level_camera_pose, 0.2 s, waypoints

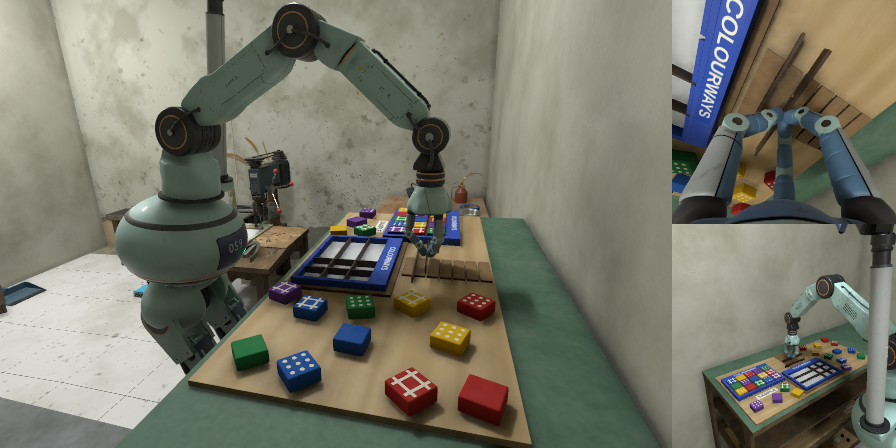R 192 312 793, -1 100 0, 97 0 -25, 0, tips 0 -8 145, 5 4 145, -5 4 145. Base. Camera 366, -1 29 96, 100 5 0
R548578448499600500597500475000t500500500i500500500m500500500 B500500500

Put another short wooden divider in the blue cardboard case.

R544575450499600500599500489029t500523484i472482475m529482475
